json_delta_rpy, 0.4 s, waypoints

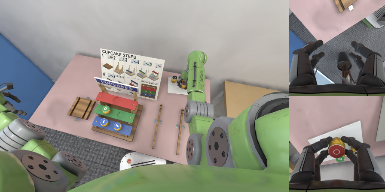R 528 -369 91, 0 -1 -100, 59 81 0, 20, tips 18 -18 146, 18 18 147, -18 18 147, -18 -20 146. L 434 554 266, 0 0 -100, -85 -53 0, 71, tips 18 44 146, 18 -43 146, -18 -44 147, -18 44 146. Base. Camera 99 -11 826, 47 -8 -88, -17 -98 0

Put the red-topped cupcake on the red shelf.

{"right": {"position": {"x": -30.8, "y": 88.4, "z": 28.8}, "rotation": {"roll": 0.2, "pitch": 0.2, "yaw": 0.1}, "grip": 0.14, "thumb": {"thumb_x": 0.0, "thumb_y": 0.6, "thumb_z": -0.1}, "index": {"index_x": 0.0, "index_y": -1.8, "index_z": 0.0}, "middle": {"middle_x": 0.0, "middle_y": -1.8, "middle_z": -0.1}, "ring": {"ring_x": 0.0, "ring_y": 2.0, "ring_z": 0.0}}, "left": {"position": {"x": -0.3, "y": 0.9, "z": -0.4}, "rotation": {"roll": -0.1, "pitch": 0.0, "yaw": 0.0}, "thumb": {"thumb_x": 0.0, "thumb_y": 0.2, "thumb_z": 0.0}, "index": {"index_x": 0.0, "index_y": -0.7, "index_z": 0.0}, "middle": {"middle_x": 0.0, "middle_y": -0.3, "middle_z": 0.0}, "ring": {"ring_x": 0.0, "ring_y": 0.3, "ring_z": 0.0}}, "base": {"forward": 0.1, "left": -0.8, "turn_left": 0.0}}
